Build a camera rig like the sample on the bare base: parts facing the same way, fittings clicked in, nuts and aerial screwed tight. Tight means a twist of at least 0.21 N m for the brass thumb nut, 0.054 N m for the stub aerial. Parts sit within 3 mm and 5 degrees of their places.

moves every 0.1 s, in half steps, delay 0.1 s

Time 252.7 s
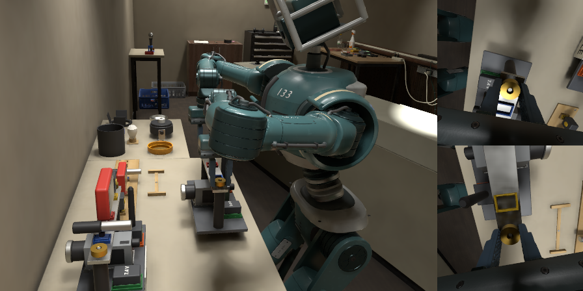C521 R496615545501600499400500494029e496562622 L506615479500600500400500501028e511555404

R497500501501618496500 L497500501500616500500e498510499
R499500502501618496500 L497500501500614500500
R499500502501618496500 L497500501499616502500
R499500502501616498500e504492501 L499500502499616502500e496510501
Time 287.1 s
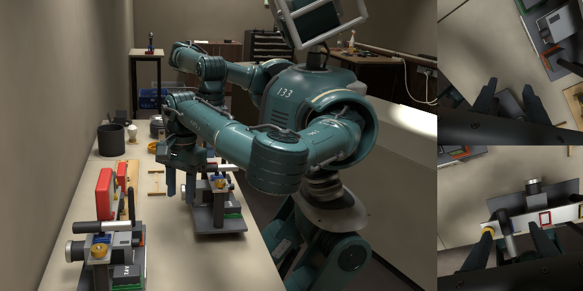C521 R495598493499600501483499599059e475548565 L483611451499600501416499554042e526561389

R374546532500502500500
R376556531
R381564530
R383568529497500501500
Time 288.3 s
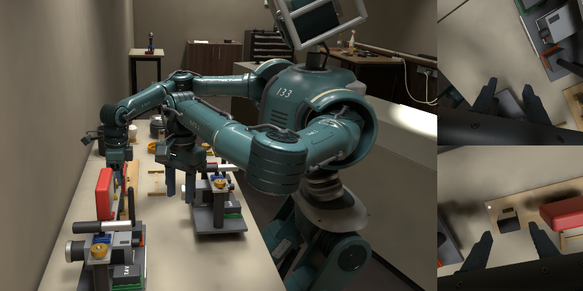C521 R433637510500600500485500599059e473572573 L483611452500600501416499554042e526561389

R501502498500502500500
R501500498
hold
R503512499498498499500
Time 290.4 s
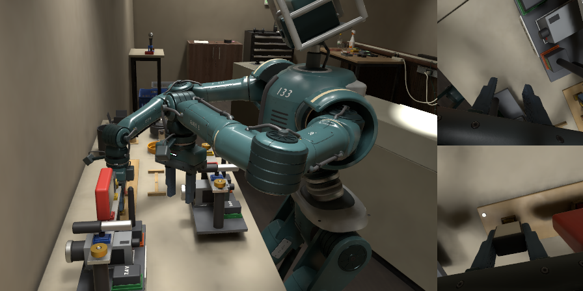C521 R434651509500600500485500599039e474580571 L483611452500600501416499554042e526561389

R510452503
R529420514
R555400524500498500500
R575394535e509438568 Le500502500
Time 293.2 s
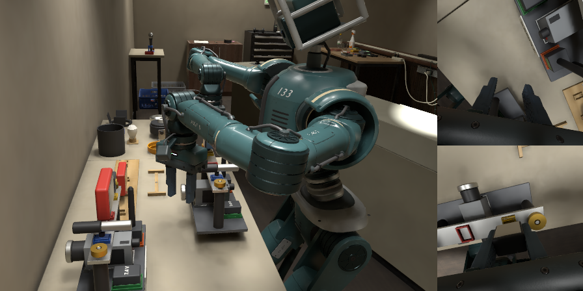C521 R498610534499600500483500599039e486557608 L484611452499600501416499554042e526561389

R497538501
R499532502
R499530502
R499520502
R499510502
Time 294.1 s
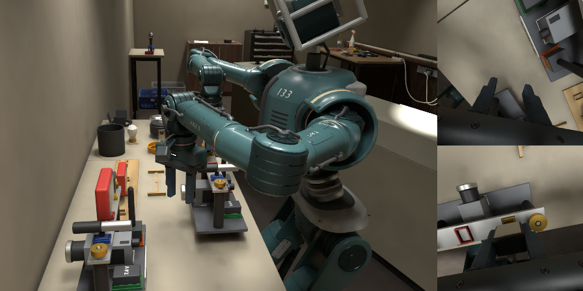C521 R498611534500600500483500599039e486557608 L483611451500600501416499554042e526561389

hold
hold
R500500500
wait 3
R500500500500500500513
hold
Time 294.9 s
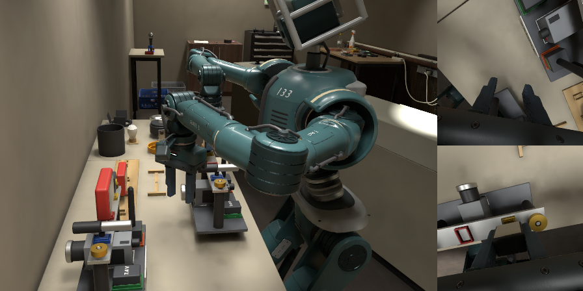C521 R498611534500600500483500599039e486557608 L483611452500600501416499554042e526561389

hold
hold
hold
R500484500
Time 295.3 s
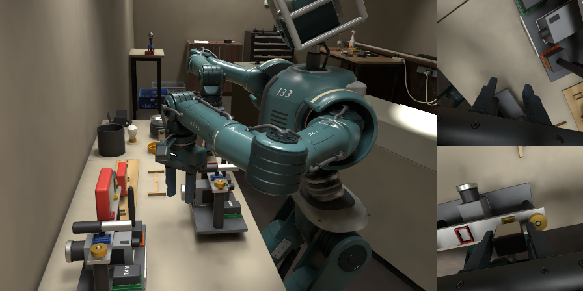C521 R498611534500600500483500599052e486557608 L483611452500600501416499554042e526561389

R500464500500500500494
R487440500500492500500
R471426499500480500500
R429442498500458500500
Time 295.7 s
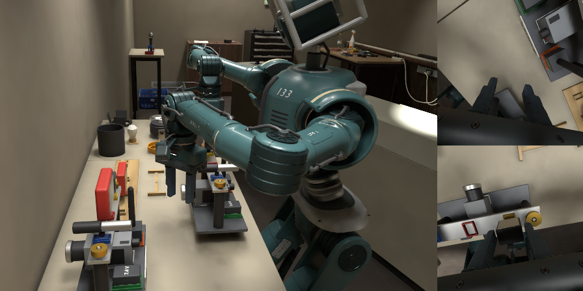C521 R495600534500600500477500597046e487553608 L483611452500600501416499554042e526561389

R389476499500436500500
R364510504500424500500
R360532509499420502500e489530490
R363548512499418504500
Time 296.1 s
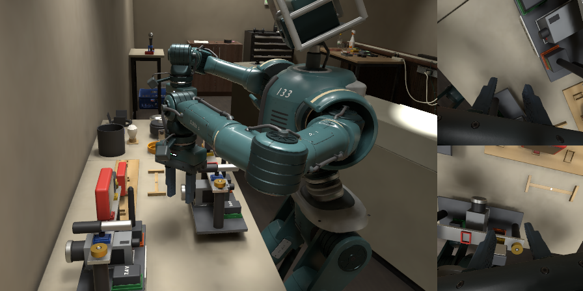C521 R473598534501600500438501579046e486556607 L483611452500600501416499554042e526561389

R365558513501418504500
R371570515501418503500
R375578514501418503500
R388588514499420504500
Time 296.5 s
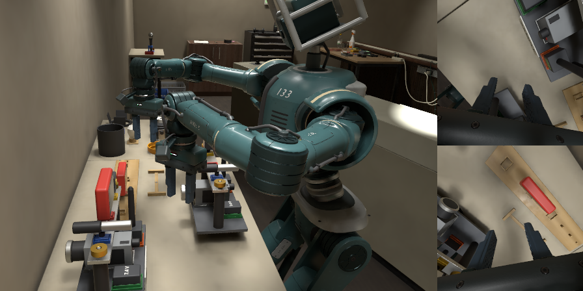C521 R446610537501600500405501531046e482563603 L483611452499600501416499554042e526561389

R406596511499424504500
R439582507501446504500
R472558503501472503500
R493530502499488502500
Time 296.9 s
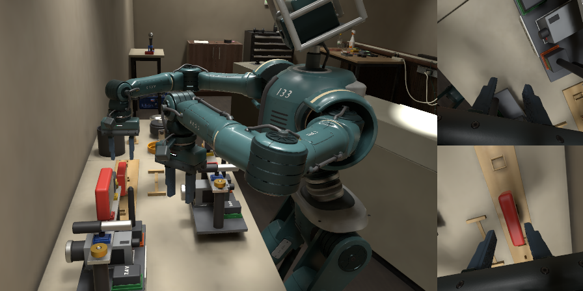C521 R429628539501600500401501485046e478572596 L483611452500600501416499554042e526561389

R500512500499496502500
hold
hold
R498520499
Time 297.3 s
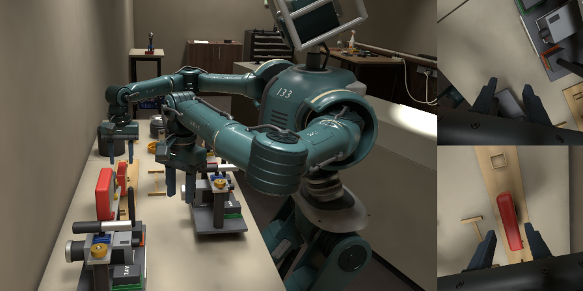C521 R429630539500600500401500483046e479573596 L483611452500600501416499554042e526561389

R496542499500502500500
R498564499
R498572499
R500564500
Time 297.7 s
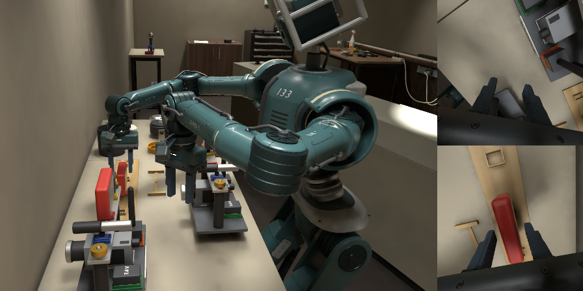C521 R429641539500600500401500484046e479578595 L483611452500600501416499554042e526561389

R500544500
R500522500
hold
hold
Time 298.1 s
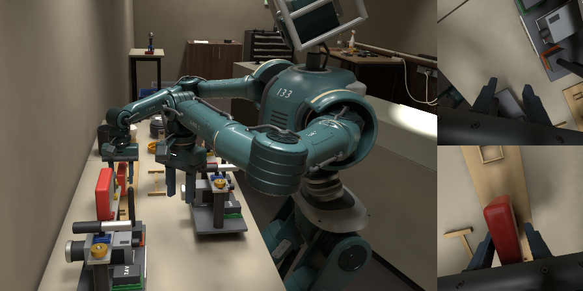C521 R429647539500600500401500484046e479580594 L483611452500600501416499554042e526561389

hold
R500500500502500501468
hold
R501500498500500500500
hold
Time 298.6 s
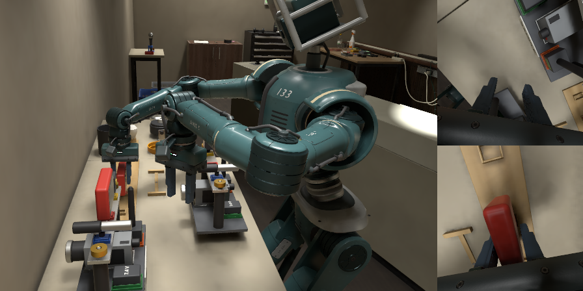C521 R429647539500600501401500484026e479580594 L483611452500600501416499554042e526561389

R500500500
hold
R500492500
R500476500e499480504
R513450492
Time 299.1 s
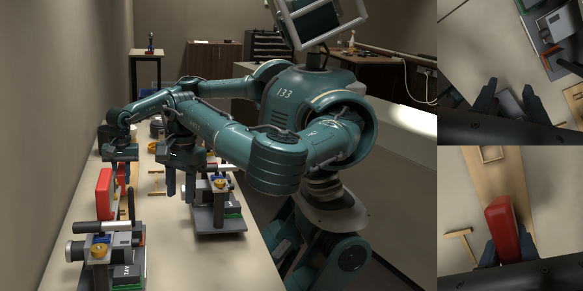C521 R429647539500600500401500484026e479580594 L483611452500600501416499554042e526561389

R538424479
R564412464
R584412454
R597418448
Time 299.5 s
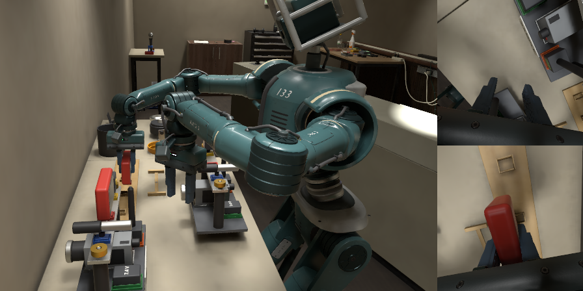C521 R436633535499600500401499484026e479573597 L483611452500600501416499554042e526561389

R604424446501500498500
R607428442
R608430441
R608434441
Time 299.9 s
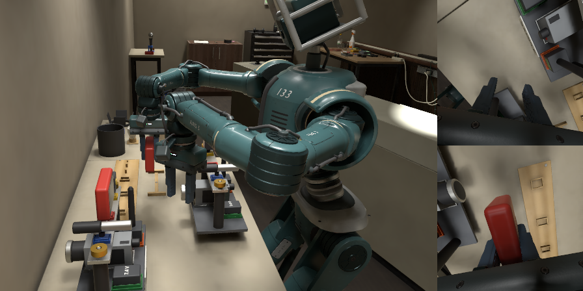C521 R459615522499600500401499484026e478565594 L483611452500600501416499554042e526561389

R605438442501498498500
R592446450
R569460462501500498500
R541478478
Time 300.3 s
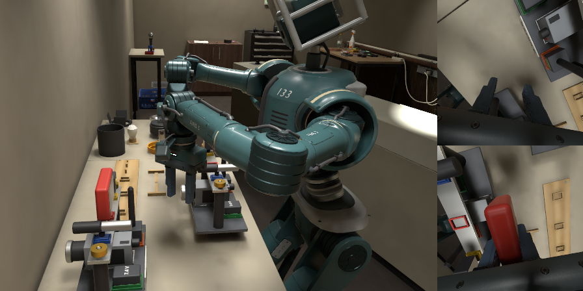C521 R478604512499600501401499483026e476560586 L483611452500600501416499554042e526561389

R518492491
hold
R501498498
hold
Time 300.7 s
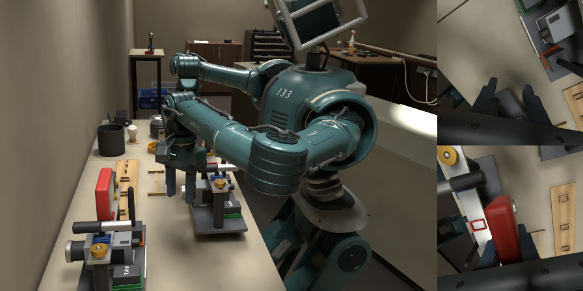C521 R483602509500600501401500483026e475558583 L483611452500600501416499554042e526561389

R514500502
R539502509
R558502510
R558502510e502490501
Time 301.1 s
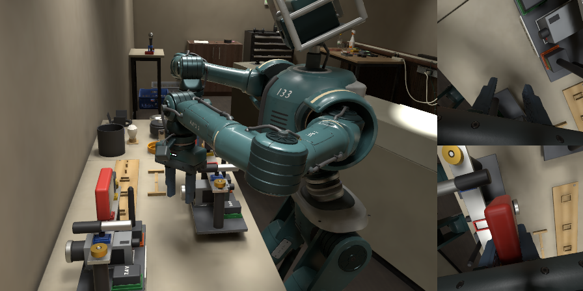C521 R488602510500600501401500483026e475558583 L483611452500600501416499554042e526561389

R550502508e501490498
R542502507e500492500
R534504507
R523506506
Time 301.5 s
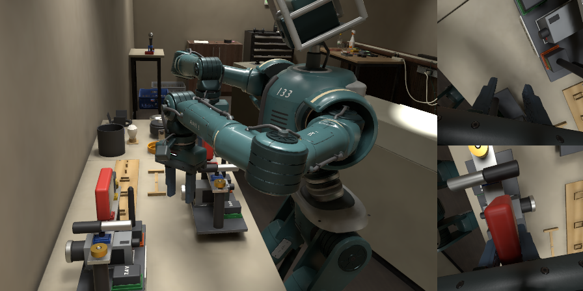C521 R497602512499600500401500483026e475556583 L483611452500600501416499554042e526561389

R514510502
R506514500
R503516499
R500516500
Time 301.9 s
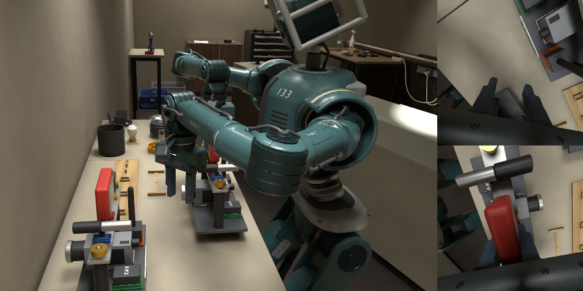C521 R501605512500600501401500484026e475557583 L483611452500600501416499554042e526561389

R500518500
R500518500
R500524500
R500532500
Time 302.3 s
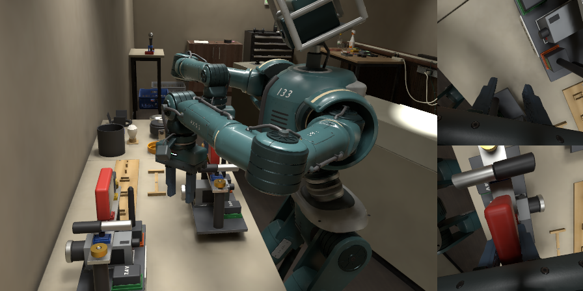C521 R501607512499600500401500483026e475558583 L483611452499600501416499554042e526561389

R500534500
hold
R500526500
R500516500
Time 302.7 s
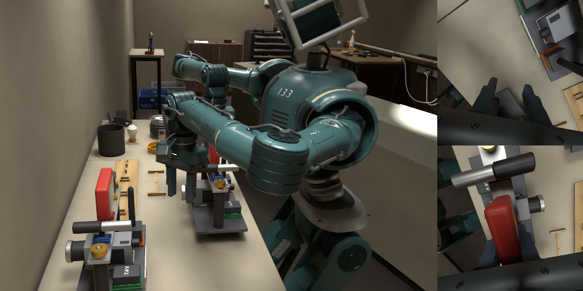C521 R501607513500600500401500484026e475558583 L484611452499600501416499554042e526561389

R500506500
R500498500
R500494500
hold
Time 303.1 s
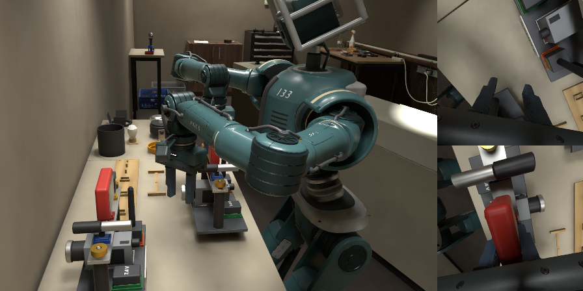C521 R501607513500600500401500483026e475558583 L483611452500600501416499554042e526561389

hold
R500498500
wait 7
R500498500500500500512
R500500500
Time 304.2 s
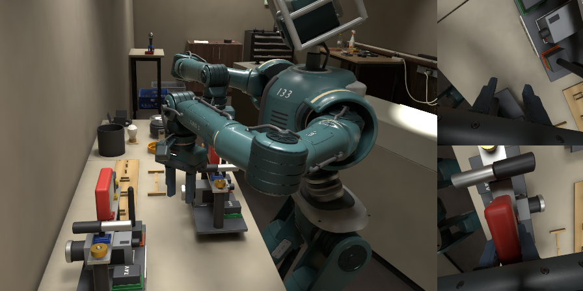C521 R501607513500600500401500483026e475558583 L483611452500600501416499554042e526561389

hold
hold
hold
R500490500
R500474500
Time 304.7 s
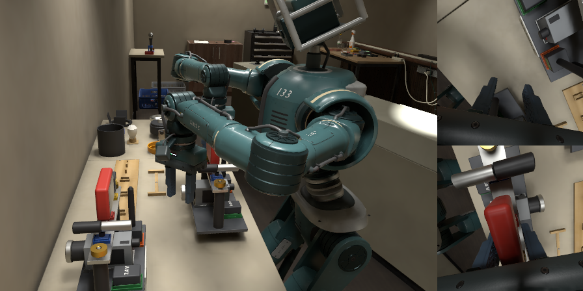C521 R501607513500600500401500484038e475558583 L483611452500600501416499554042e526561389

R500450500
R500426500
R499416510
R493420527e519454527
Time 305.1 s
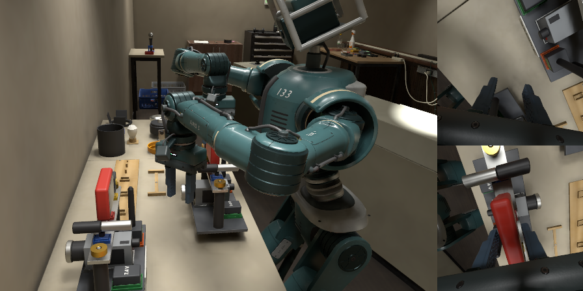C521 R501597512500600500401500484038e476553583 L483611452500600501416499554042e526561389

R483432558e533454566
R474444592e547470602
R469458614e561486621
R466468617e569498617
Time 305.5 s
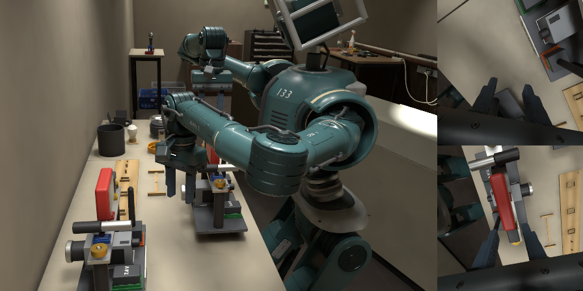C521 R497582524500600500401500484038e482545595 L483611451500600501416499554042e526561389

R472478598e568500596
R481488570e550502560
R489494539
R495498515
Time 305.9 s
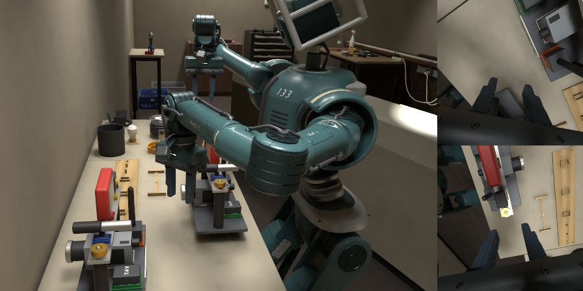C521 R492577545500600500401500484038e496545617 L483611452500600501416499554042e526561389

hold
hold
hold
hold
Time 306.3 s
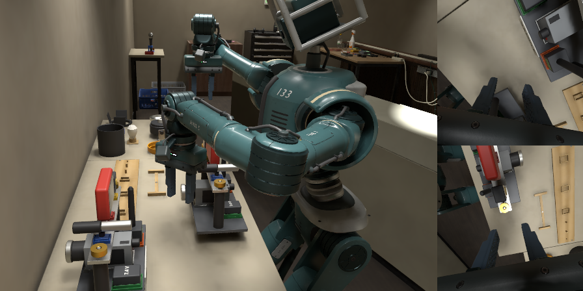C521 R491577546500600500401500484038e497545617 L483611452500600501416499554042e526561389

hold
hold
hold
hold
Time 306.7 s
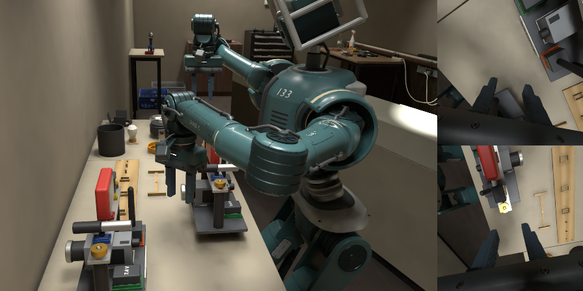C521 R491577546500600500401500484038e496545617 L483611452500600501416499554042e526561389

hold
hold
hold
hold
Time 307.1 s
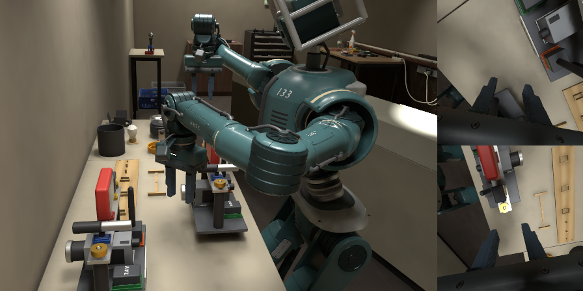C521 R491577546500600500401500484038e496545617 L483611452500600501416499554042e526561389

done
